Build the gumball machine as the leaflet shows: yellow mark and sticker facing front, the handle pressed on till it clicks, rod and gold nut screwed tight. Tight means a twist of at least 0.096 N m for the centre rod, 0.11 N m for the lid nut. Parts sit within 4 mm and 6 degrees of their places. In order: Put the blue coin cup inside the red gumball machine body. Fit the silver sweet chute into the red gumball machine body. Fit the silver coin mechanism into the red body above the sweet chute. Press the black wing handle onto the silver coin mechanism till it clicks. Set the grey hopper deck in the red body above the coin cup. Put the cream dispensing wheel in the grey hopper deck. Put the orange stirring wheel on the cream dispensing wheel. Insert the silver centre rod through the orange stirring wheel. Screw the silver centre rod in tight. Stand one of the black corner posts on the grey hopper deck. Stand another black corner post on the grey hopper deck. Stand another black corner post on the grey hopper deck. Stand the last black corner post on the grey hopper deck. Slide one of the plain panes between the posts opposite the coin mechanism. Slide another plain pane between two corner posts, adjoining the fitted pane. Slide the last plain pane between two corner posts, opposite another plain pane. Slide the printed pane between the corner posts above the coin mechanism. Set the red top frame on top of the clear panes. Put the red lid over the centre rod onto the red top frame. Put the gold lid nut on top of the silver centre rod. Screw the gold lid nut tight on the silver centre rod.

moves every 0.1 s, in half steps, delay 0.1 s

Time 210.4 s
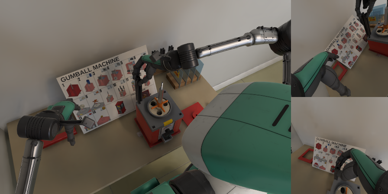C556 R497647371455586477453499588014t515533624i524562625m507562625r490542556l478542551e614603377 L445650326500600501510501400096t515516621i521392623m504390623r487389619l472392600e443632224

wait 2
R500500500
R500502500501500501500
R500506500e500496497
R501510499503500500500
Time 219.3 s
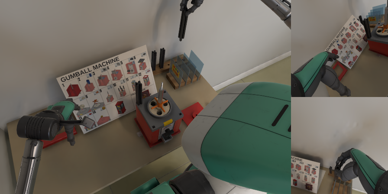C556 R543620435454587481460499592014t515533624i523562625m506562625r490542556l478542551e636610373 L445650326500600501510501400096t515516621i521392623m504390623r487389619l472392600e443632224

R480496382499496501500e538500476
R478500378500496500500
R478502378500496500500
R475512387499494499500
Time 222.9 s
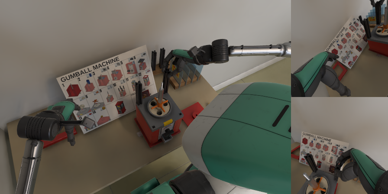C556 R525653386454587481453494588016t514532624i523563625m506563625r490543556l478542551e645617370 L445650326500600501510501400096t515516621i521392623m504390623r487389619l472392600e443633224

R504498501t499499500i500502500m500502500e501494496
R508486503t500498500i500502500m500502500
R518472507t500493500i500505500m500505500r500499502l500499502
R531464514501500501500r500499504l501497503
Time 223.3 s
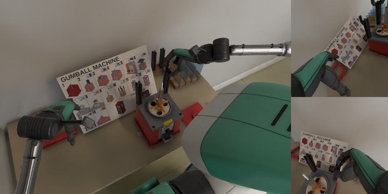C556 R526652387454587481453495588021t514530624i524565625m506565625r490543556l478542551e645617369 L445650326500600501510501400096t515516621i521392623m504390623r487389619l472392600e443633224

R542464529506502503500t501495500r500497505l501498505
R549468547507502504500r500499506l500499503
R545478571510504504500r500500504l500500502
R536490588510504504500r500500504l500500502
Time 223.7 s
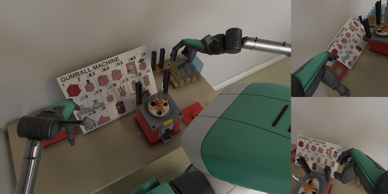C556 R535645394452586485455490589031t515524624i524570625m506569625r490540562l478539556e652621365 L445650326500600501510501400096t515516621i521392623m504390623r487389619l472392600e443633224

R523498603510504504500r500500502
R512504612508504506500r500500502l501500502e487496510
R503516609507504504500l501500502e480492517
R501532603508504503500r500500501e473492521
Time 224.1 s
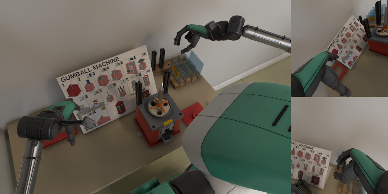C556 R539645416449585491457483589031t515524624i524570625m506569625r490541565l479539558e653623365 L445650326500600501510501400096t515516621i521392623m504390623r487389619l472392600e443633224

R495554595507504501500
R491570588506502503500
R487584581506502503500
R485592576506504503500
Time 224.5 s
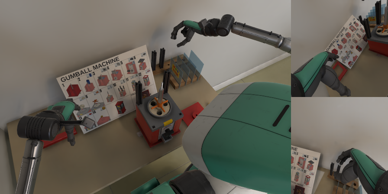C556 R538657436447585495459479589031t515524624i524570625m506569625r490541566l479539559e647622370 L445650326500600501510501400096t515516621i521392623m504390623r487389619l472392600e443632224

R484592572506504503500
R483586568506504503500e449518531
R483572556504502501500e449516528
R486558542e459518521
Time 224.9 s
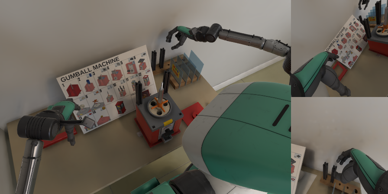C556 R535675451446584499461476589031t515524624i524570625m506569625r490541566l479539559e637626376 L445650326500600501510501400096t515516621i521392623m504390623r487389619l472392600e443632224

R489540525503502500500
R490524513
hold
hold
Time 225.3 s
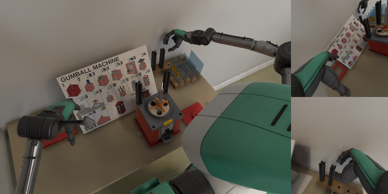C556 R533683456446584501461475589031t515524624i524570625m506569625r490541566l479539559e631629380 L445650326500600501510501400096t515516621i521392623m504390623r487389619l472392600e443633224

hold
R496504499
R492510500500500503500
R486518500500502503500
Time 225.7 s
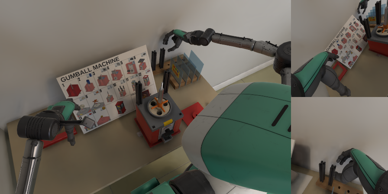C556 R532683456446584501461474589031t515524624i524570625m506569625r490541566l479539559e630629380 L445650326500600501510501400096t515516621i521392623m504390623r487389619l472392600e443633224

R483522500
R482522501
R483524500501502501500
R486518500e487510504
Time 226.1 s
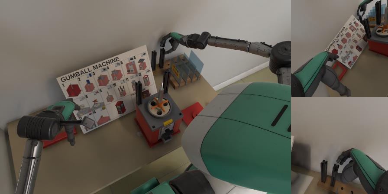C556 R529688456445584501462474589031t515524624i524570625m506569625r490541566l479539559e627630381 L445650326500600501510501400096t515516621i521392623m504390623r487389619l472392600e443633224

R492512500e496516501
hold
hold
hold
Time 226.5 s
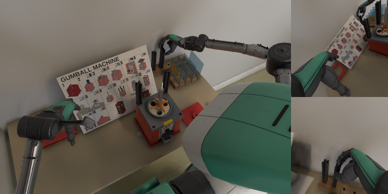C556 R527690456445583502463473589031t515524624i524570625m506569625r490541566l479539559e625632382 L445650326500600501510501400096t515516621i521392623m504390623r487389619l472392600e443632224

hold
Rt500502500i500498500m500497500
Rt500508500i500492500m500492500
Rt500511500i500489500m500489500
Rt500510500i500493500m500495500
Rt500499500i500499500m500498500
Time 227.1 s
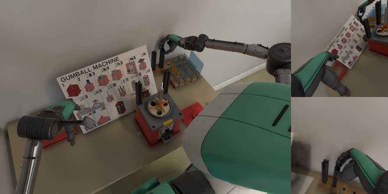C556 R527690456445583502463473589018t515530625i524563626m506562626r490541566l479539559e625632382 L445650326500600501510501400096t515516621i521392623m504390623r487389619l472392600e443632224

Rt501510497i499495498m500496498r500500499l500500499
Rt502520492i498489496m499490495r500500497l500500498
Rt503529488i498486494m499487493l501500497
R500498500i498486495r500500497
R500492500i498485495m500487494r500500497l501501497
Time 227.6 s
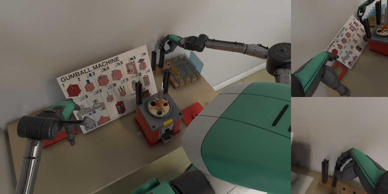C556 R527690456445583502463473589015t515532624i524562625m506561625r490540564l479539557e625632382 L445650326500600501510501400096t515516621i521392623m504390623r487389619l472392600e443632224

R500484500t503527489
R501472499r500500497l500500498
R501462496m499486494r500500497l500500498
R503450483501496499500
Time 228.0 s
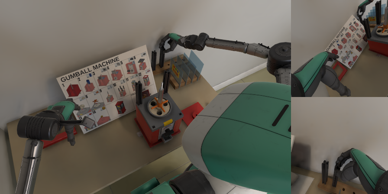C556 R527687456445583502463474589015t515532624i524562625m507561625r490540561l479540554e626632382 L445650326500600501510501400096t515516621i521392623m504390623r487389619l472392600e443632224

R506442469500494497500r500501497l500501498
R509436446500490497500
R513434428501484496500e550474476
R518430412503480494500
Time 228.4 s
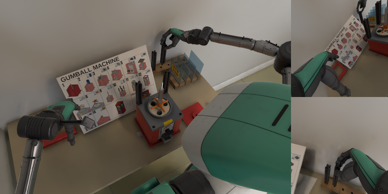C556 R528676450446584500459474588014t515532624i524562625m507560625r490541557l479540552e632628379 L445650326500600501510501400096t515516621i521392623m504390623r487389619l472392600e443632224

R518426404500478494500m499487494r499501499l500501499
R518424398500478494500
R518424398500478494500
R519424400501478493500
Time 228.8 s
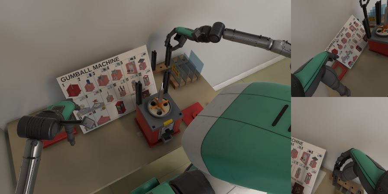C556 R532661430450586495447474581014t515532624i524562625m507560625r490542556l478541551e644625372 L445650326500600501510501400096t515516621i521392623m504390623r487389619l472392600e443633224

R519424400501476493500
R515430398501474493500
R512438395500472494500e523492478
R506452393500468494500e517492483
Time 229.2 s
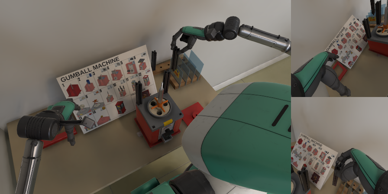C556 R536646409455589489434475571014t515532624i524562625m507560625r490542556l478542551e652625366 L445650326500600501510501400096t515516621i521392623m504390623r487389619l472392600e443633224

R499464388500462494500e506492492
R490482384499454493500e499494501
R484492381499448493500e489490508
R481498378497446494500e482484513
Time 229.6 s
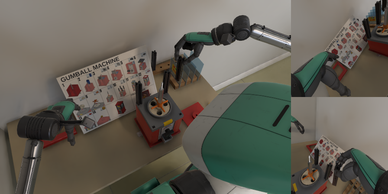C556 R537638386463590479417477551014t515532624i524562625m507560625r490542556l478542551e654623364 L445650326500600501510501400096t515516621i521392623m504390623r487389619l472392600e443632224

R481500378494446497500
R477500380493444499500
R474502385492444500500
R458506404490442501500
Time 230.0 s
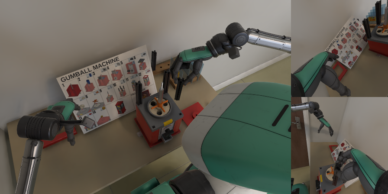C556 R533638361476591466403481516014t515532624i524562625m507560625r490542556l478542551e649620367 L445650326500600501510501400096t515516621i521392623m504390623r487389619l472392600e443632224

R441512426486438503500e402484554
R424520454484438504500e378502561
R418528477484444504500e368532557
R429530491486456506500e382550543
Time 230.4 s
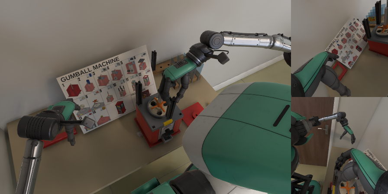C556 R522641344493588453405480475014t515532624i524561625m507560625r490542556l478542551e631617378 L445650326500600501510501400096t515516621i521392623m504390623r487389619l472392600e443632224

R448526498489470506500e412550525
R472520500494484503500e450536512
R490514499499494501500
R500508500
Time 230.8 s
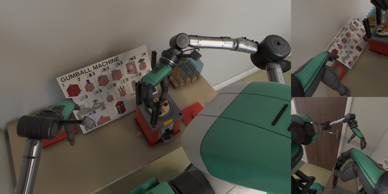C556 R511646343504584446414475455014t515532624i524561625m507560625r490542556l478542551e611626384 L445650326500600501510501400096t515516621i521392623m504390623r487389619l472392600e443632224

hold
R500500500
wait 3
R500500500
R499504501501504496500
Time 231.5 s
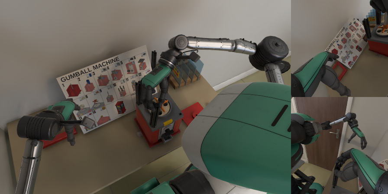C556 R511647343504584446414475455014t515532624i524561625m507560625r490542556l478542551e611627384 L445650326500600501510501400096t515516621i521392623m504390623r487389619l472392600e443633224

R499506501501506493500
R499508501
R500510500501504496500
R500512500
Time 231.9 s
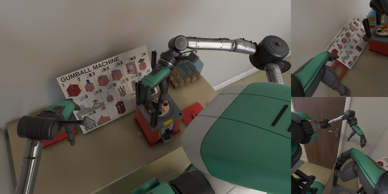C556 R511649343505584446413478457014t515532624i524561625m507560625r490542556l478542551e611627384 L445650326500600501510501400096t515516621i521392623m504390623r487389619l472392600e443633224

R500510500
R500512500
R500512500
R500512500
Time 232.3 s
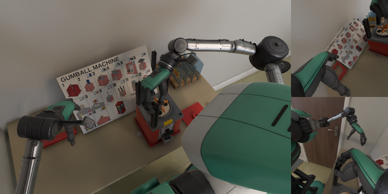C556 R511651343505584446412479458014t515532624i524561625m507560625r490542556l478542551e611628384 L445650326500600501510501400096t515516621i521392623m504390623r487389619l472392600e443633224

R500510500
R500510500
R500508500
hold
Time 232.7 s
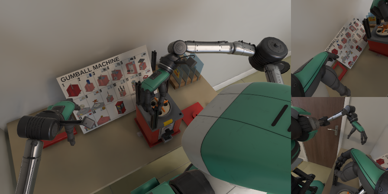C556 R511654343505584446412479458014t515532624i524561625m507560625r490542556l478542551e611629384 L445650326500600501510501400096t515516621i521392623m504390623r487389619l472392600e443633224

hold
Rt502517495i498491497m499492497r500501500
R500500500t500503500i500498500m500499500r500501500
Rt500499500i500501500m500501500r500499500
R500500500t500499500i500502500m500502500r500499500
R500496503t500499499i500502499m500502499
R500488508t500498500i500502500m500502500
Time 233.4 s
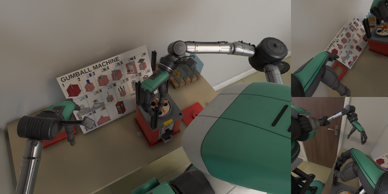C556 R511654343505584446412479458018t515529624i524563626m507562625r490542556l478541551e611629384 L445650326500600501510501400096t515516621i521392623m504390623r487389619l472392600e443633224

R503470520501504499500t500494500i500506500m500507500r500499502l500499502e506482497
R508452531503510500500r500499504l500499503e517472494
R518430544507522499500t500496500l501497504e535464490
R531420554509534497500t500499500r500500506l501499505e557456483
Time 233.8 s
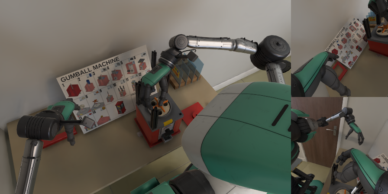C556 R511648347504585447410480461029t515525624i524569625m506568625r490541558l478541552e612626384 L445650326500600501510501400096t515516621i521392623m504390623r487389619l472392600e443632224

R541418567513544496500
R545428580514552497500r500500504l500500503
R539448594514558497500
R532466606511560497500r500500502l500500502
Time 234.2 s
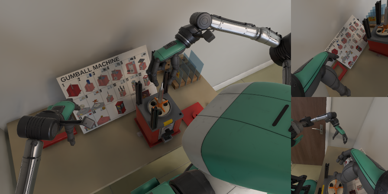C556 R518632361491589455402484488031t515524624i524570625m506570625r490541564l478539557e626617379 L445650326500600501510501400096t515516621i521392623m504390623r487389619l472392600e443632224

R523482618508558500500
R517494623508558503500e535496482
R516502625507558504500e531496483
R517504623503558506500e520498489
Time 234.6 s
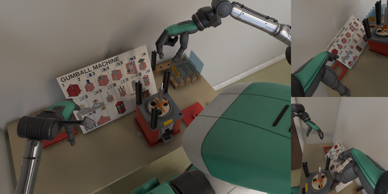C556 R523628386474591468406483529031t515524624i524570625m506570625r490541566l478539559e636616375 L445650326500600501510501400096t515516621i521392623m504390623r487389619l472392600e443633224

R515518617501552507500e514506494
R509538609501546507500e506510500
R502562599500538506500
R497584590499532507500
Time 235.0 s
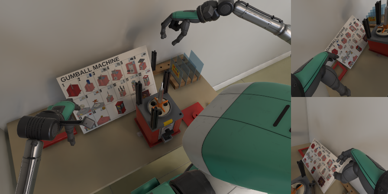C556 R526631410460590482424479561031t515524624i524570625m506570625r490541566l478539559e639617373 L445650326500600501510501400096t515516621i521392623m504390623r487389619l472392600e443632224

R494600582499528507500
R494606579500526506500
R492610575500524506500e479520515
R492612575500522506500e470520518
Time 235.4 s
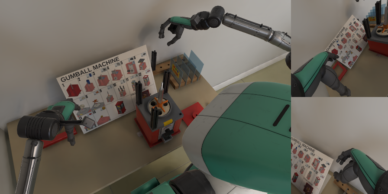C556 R525649429453587489440477576031t515524624i524570625m506570625r490541566l478539559e637622376 L445650326500600501510501400096t515516621i521392623m504390623r487389619l472392600e443632224

R491610573500522506500e466526520
R490604569500522506500e457528522
R488590556500518506500e459522518
R488572542499514504500
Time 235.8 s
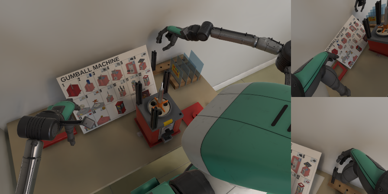C556 R523671444448585496453475585031t515524624i524570625m506570625r490541566l478539559e631627379 L445650326500600501510501400096t515516621i521392623m504390623r487389619l472392600e443633224

R490548527
R493530513500504500500
R496514504
hold
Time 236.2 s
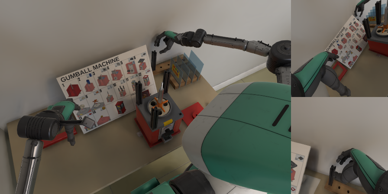C556 R521682451446584499459475588031t515524624i524570625m506570625r490541566l478539559e625630382 L445650326500600501510501400096t515516621i521392623m504390623r487389619l472392600e443632224

hold
hold
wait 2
R500502500
hold
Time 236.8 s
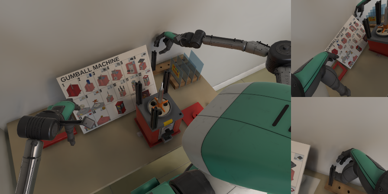C556 R521682451446584499460475588031t515524624i524570625m506570625r490541566l478539559e624630382 L445650326500600501510501400096t515516621i521392623m504390623r487389619l472392600e443632224

hold
hold
R497504500501502501500
R492508500
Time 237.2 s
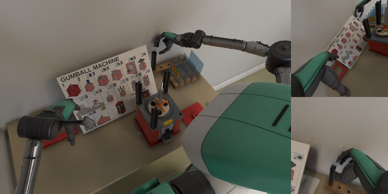C556 R521683451446584499460475588031t515524624i524570625m506570625r490541566l478539559e624630382 L445650326500600501510501400096t515516621i521392623m504390623r487389619l472392600e443632224

R486516500500502500500
R483520500500504500500
R482524498501504501500
R486524500
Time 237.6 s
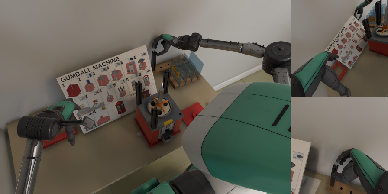C556 R518686451446584501462474589031t515524624i524570625m506570625r490541566l478539559e622632383 L445650326500600501510501400096t515516621i521392623m504390623r487389619l472392600e443632224

R489518500
R492510500
R496504501
hold
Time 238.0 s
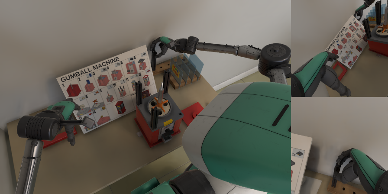C556 R516690451445584502463474589031t515524624i524570625m506570625r490541566l478539559e620635383 L445650326500600501510501400096t515516621i521392623m504390623r487389619l472392600e443632224

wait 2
Rt500505500i499494500m500494500
Rt500511500i499489500m500489500
Rt500507500i500493500m500494500
Rt501508498i500496499m500497498r500500499l501500499
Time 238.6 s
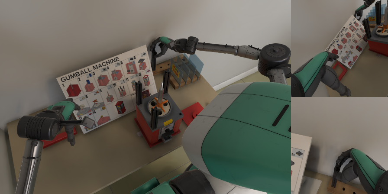C556 R516690451445584502463474589022t515528624i524565626m506565625r490541566l478539559e619635383 L445650326500600501510501400096t515516621i521392623m504390623r487389619l472392600e443632224

Rt502518494i499493497m499494496r500500497l501500498
Rt503527489i498487495m499489494l501500497
R500496500t503526489i498486495m499488495r500500497
R500490500t503526490i497485495m500487495r500500497l501500498
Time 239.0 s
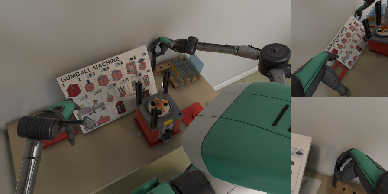C556 R516690451445584502463474589015t515532624i524563625m506562624r490541564l479539557e619635383 L445650326500600501510501400096t515516621i521392623m504390623r487389619l472392600e443632224

R500478497l501501498
R500466497r500500497l500500498
R503454492501498499500t503526489m499489495l500500498
R507442482501494499500r500501497l500500498e517464494
